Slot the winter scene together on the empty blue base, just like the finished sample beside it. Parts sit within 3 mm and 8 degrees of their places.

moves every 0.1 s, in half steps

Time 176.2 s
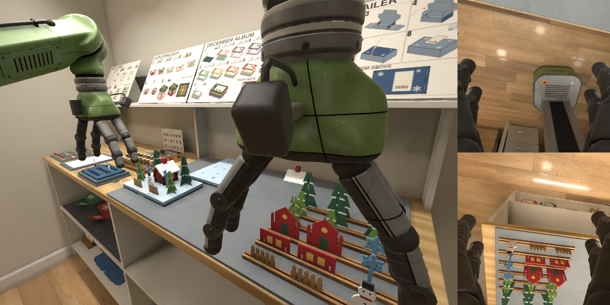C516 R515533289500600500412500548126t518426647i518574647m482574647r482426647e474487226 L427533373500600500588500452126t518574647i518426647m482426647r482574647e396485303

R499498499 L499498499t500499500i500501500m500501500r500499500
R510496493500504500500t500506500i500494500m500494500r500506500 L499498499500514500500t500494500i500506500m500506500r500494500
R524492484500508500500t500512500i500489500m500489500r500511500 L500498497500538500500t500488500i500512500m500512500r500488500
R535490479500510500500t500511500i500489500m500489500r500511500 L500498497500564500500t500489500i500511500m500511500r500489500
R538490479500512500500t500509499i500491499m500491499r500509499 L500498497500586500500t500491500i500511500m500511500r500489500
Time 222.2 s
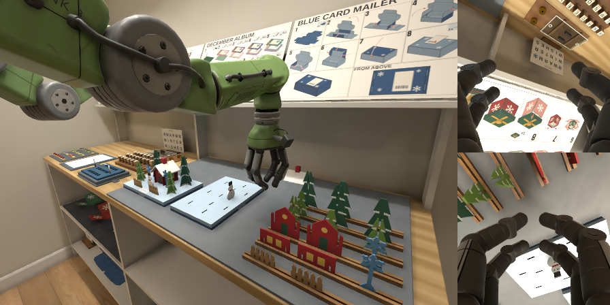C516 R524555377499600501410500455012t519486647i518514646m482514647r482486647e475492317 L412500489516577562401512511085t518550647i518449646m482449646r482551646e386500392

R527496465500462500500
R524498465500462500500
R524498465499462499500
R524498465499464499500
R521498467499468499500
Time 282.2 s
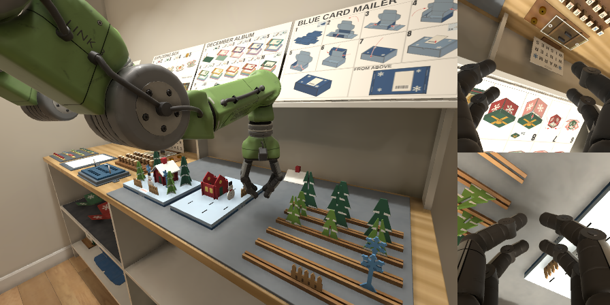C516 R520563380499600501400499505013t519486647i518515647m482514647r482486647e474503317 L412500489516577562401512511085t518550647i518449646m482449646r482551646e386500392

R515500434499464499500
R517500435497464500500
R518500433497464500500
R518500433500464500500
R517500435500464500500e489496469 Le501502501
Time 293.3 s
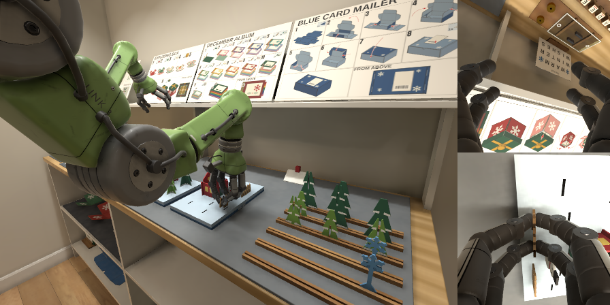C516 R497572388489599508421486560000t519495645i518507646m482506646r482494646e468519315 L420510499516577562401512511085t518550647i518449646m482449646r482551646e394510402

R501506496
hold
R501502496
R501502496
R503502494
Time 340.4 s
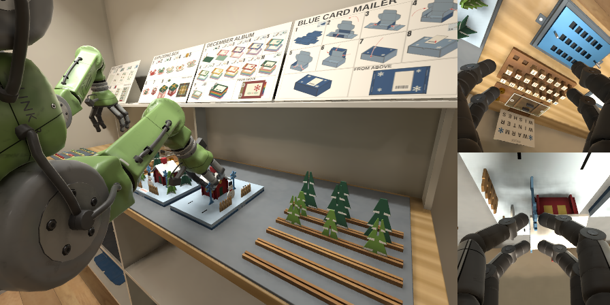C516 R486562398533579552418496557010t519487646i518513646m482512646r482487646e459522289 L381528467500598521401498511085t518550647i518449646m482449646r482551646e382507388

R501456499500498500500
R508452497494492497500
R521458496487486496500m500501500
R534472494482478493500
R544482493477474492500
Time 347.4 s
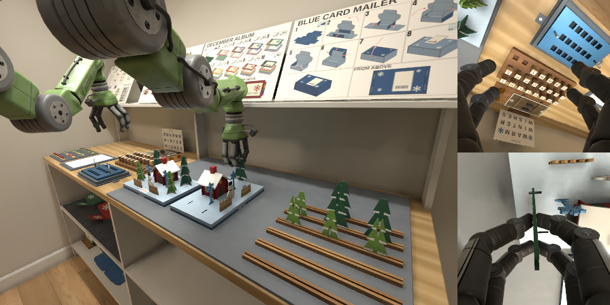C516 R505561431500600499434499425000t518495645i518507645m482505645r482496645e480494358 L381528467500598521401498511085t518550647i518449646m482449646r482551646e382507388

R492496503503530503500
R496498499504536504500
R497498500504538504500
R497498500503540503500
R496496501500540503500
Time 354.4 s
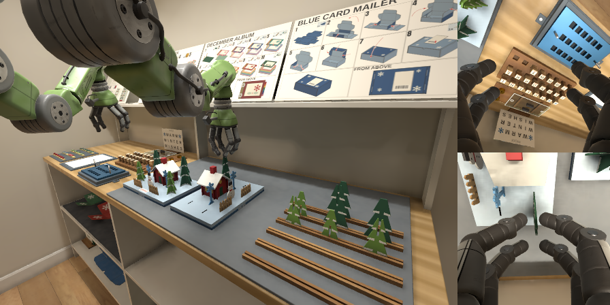C516 R496548432499600504420497560012t518486647i518514647m482514647r482485647e476498356 L381528467500598521401498511085t518550647i518449646m482449646r482551646e382507388

R531468466501474501500
R549484453501466501500
R558496448503462503500
R561498448503462503500
R559500446503462503500
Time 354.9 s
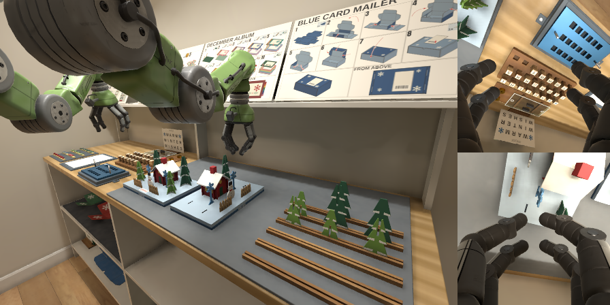C516 R510545420496600506405494531012t518486647i518514647m482514647r482485647e481500348 L382528467500598521401498511085t518550647i518449646m482449646r482551646e382507388

R558498448503462500500
R558500448503464500500
R559500446504464501500
R559500446504462501500
R559498449504462501500
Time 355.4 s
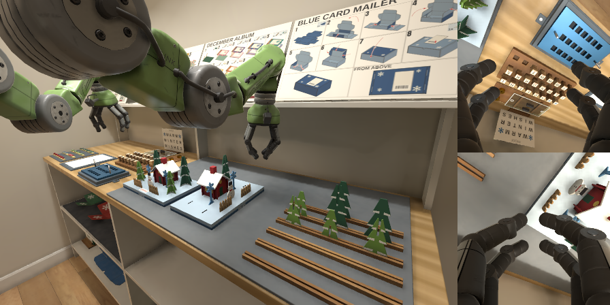C516 R524545408492599508400492501012t518486647i518514647m482514647r482485647e487501340 L381528467500598521401498511085t518550647i518449646m482449646r482551646e382507388

R559498449504462501500
R559498449506462500500
R558500448506462500500
R558500448504464499500
R558500448506464497500
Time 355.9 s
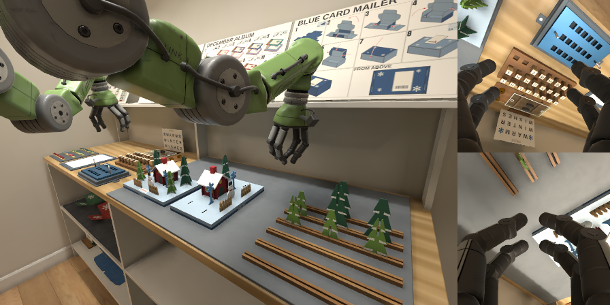C516 R541545393488599509407493463012t518486647i518514647m482514647r482485647e494499334 L382528467500598521401498511085t518550647i518449646m482449646r482551646e382507388

R558500448507464499500
R558502448507462499500
R558502448507462499500
R558504448507464499500
R558506450507464499500
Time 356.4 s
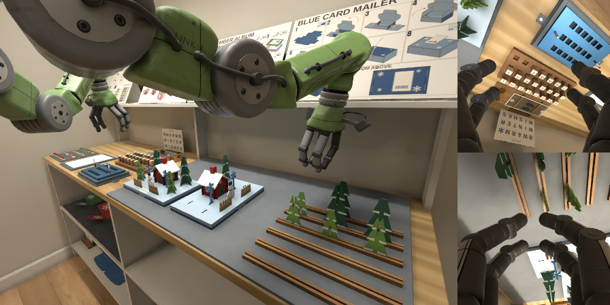C516 R557546380485598512425497433012t518486647i518514647m482514647r482485647e503496329 L382528467500598521401498511085t518550647i518449646m482449646r482551646e382507388

R552508453507466499500
R544506459507472499500
R525502474504484499500
hold
hold
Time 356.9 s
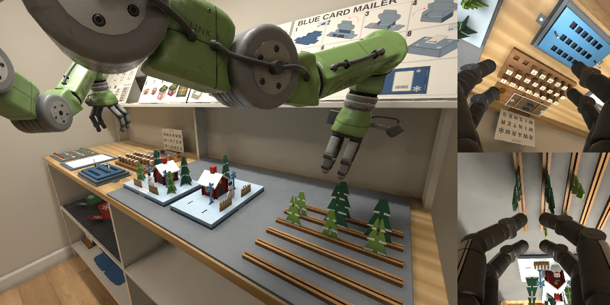C516 R565548374483598513438500422012t518486647i518514647m482514647r482485647e509493327 L382528467500598521401498511085t518550647i518449646m482449646r482551646e382507388

hold
hold
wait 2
R497500500
hold
hold
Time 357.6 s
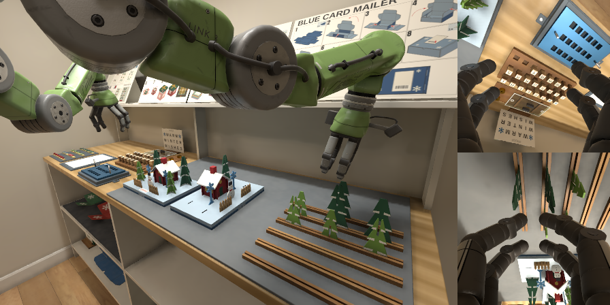C516 R565548374484598513438500422012t518486647i518514647m482514647r482485647e508493327 L382528467500598521401498511085t518550647i518449646m482449646r482551646e382507388

hold
R517504506
R533514513
R534528514
R524542510
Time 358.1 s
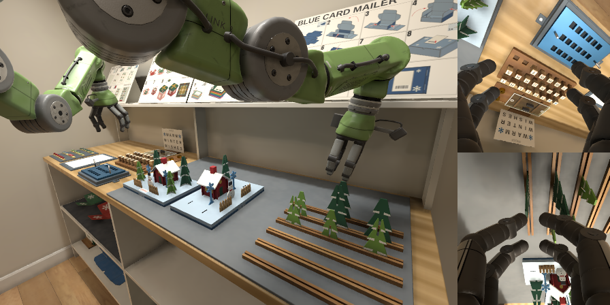C516 R570551376483598512438499422012t518486647i518514647m482514647r482485647e514491330 L382528467500598521401498511085t518550647i518449646m482449646r482551646e382507388

R513548504
R501548499
R497540497
R497528497
hold
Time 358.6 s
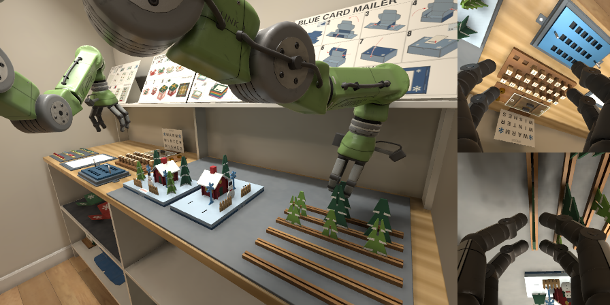C516 R572563377483598513438499422012t518486647i518514647m482514647r482485647e516492331 L382528467500598521401498511085t518550647i518449646m482449646r482551646e382507388

R499502499
hold
Rt500503500i500497500m500497500r500504500
Rt500505500i500495500m500495500r500506500
Rt500505500i500495500r500506500
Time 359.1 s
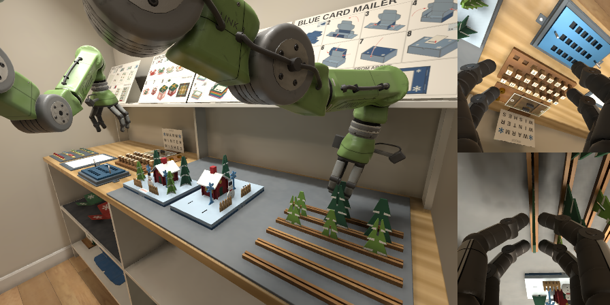C516 R572563377484598513438500422007t518488647i518512647m482512647r482488647e515492331 L382528467500598521401498511085t518550647i518449646m482449646r482551646e382507388

Rt500505500i500495500m500495500r500506500
Rt500505500i500495500m500495500r500506500
Rt500503500i500498500m500495500
Rt500507497i500490495m500491496r500510495
Rt500519489i500472483m500474484r500527483
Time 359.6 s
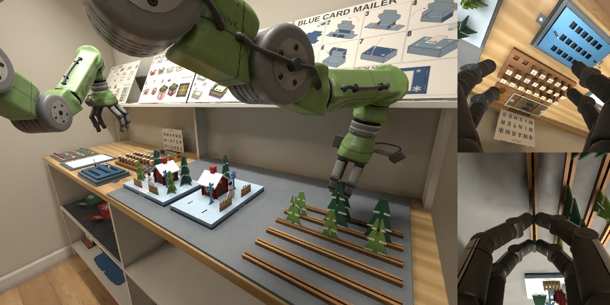C516 R572563377484598513438500422000t518493647i518508647m482507647r482494647e515492331 L382528467500598521401498511085t518550647i518449646m482449646r482551646e382507388

Rt500529480i500459469m500461470r500539469
Rt500531478i500457465m500459466r500542465
Ri500456465
hold
hold
R499492499
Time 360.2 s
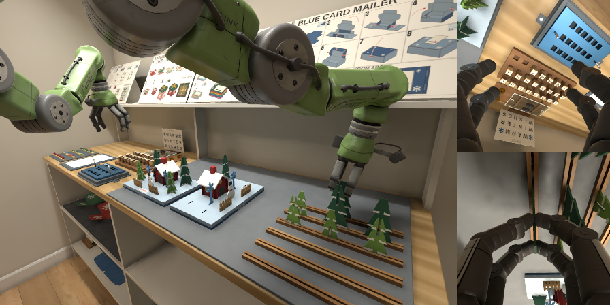C516 R572563377484598513438500422000t518495646i518507646m482505645r482496646e515492331 L382528467500598521401498511085t518550647i518449646m482449646r482551646e382507388

R497484500
R492468503
R482456510
R458452528
R432456548
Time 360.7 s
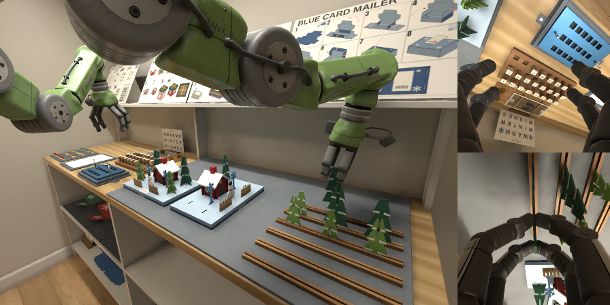C516 R568555380484598513438500422000t518495646i518507646m482505645r482496646e512493331 L382528467500598521401498511085t518550647i518449646m482449646r482551646e382507388

R418460560
R414464561
R414466561
R415466562
R415466562
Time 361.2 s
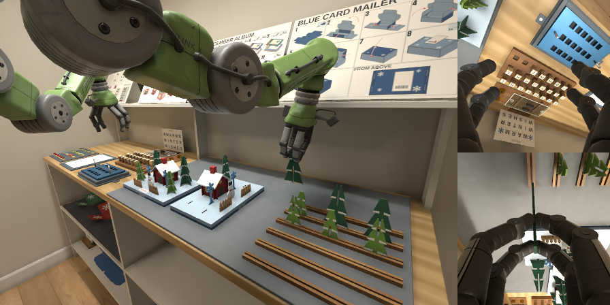C516 R543544398485598513438500422000t518495646i518507646m482505645r482496646e499495336 L382528467500598521401498511085t518550647i518449646m482449646r482551646e382507388

R415466560
R415466560
R417466561
R415466562
R417464561
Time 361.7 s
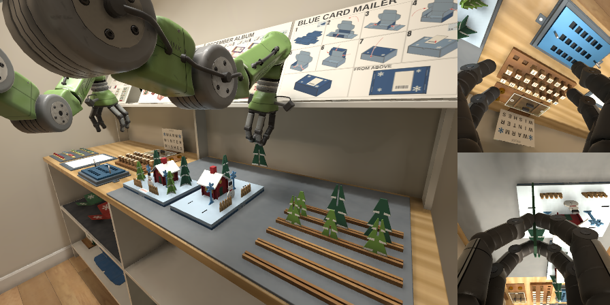C516 R520535415484598513438500422000t518495646i518507646m482505645r482496646e490494344 L381528467500598521401498511085t518550647i518449646m482449646r482551646e382507388

R415466560
R418466560
R417468561
R420472558
R436488544
